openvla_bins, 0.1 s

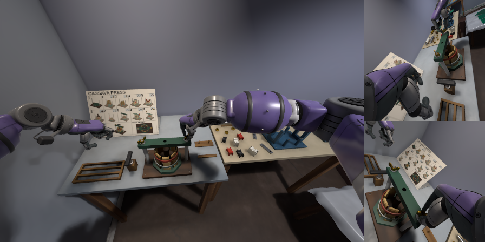R 22 67 537, 0 76 65, -57 -54 62, 4, tips 15 33 124, 15 61 125, 7 44 69, -10 40 61. L -335 94 511, 0 76 65, -68 47 -55, 21, tips 17 -22 106, 17 -72 108, 6 -44 74, -10 -40 66. Base. Camera 606, 0 -76 -65

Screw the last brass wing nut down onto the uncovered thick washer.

128 129 128 126 129 129 0 129 131 127 129 126 127 128 128 127 128 128 127 128 128 128 128 128 128 56 128 128 128 128 128 128 128 128 128 128 128 128 128 128 128
